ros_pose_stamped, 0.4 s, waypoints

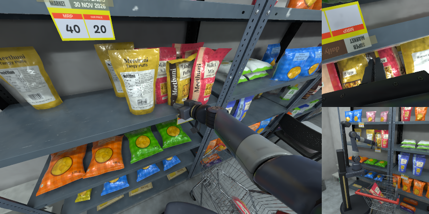R 484 199 1275, 64 69 -34, -73 68 0, 5. Base. Head 13 38. Camera 24 174 1616, 77 18 -61, 23 -97 0
pose: {position: {x: 0.4840, y: 0.1993, z: 1.2748}, orientation: {x: -0.330, y: 0.751, z: 0.228, w: 0.525}}
gripper: {position: 0.0046}
base: {forward: 0.0000, left: 0.0000, turn_left: 0.000}
head: {pan: 0.235, tilt: 0.657}

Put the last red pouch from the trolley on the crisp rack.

pose: {position: {x: 0.4391, y: 0.2364, z: 1.2760}, orientation: {x: -0.394, y: 0.732, z: 0.262, w: 0.491}}
gripper: {position: 0.0073}
head: {pan: 0.232, tilt: 0.657}
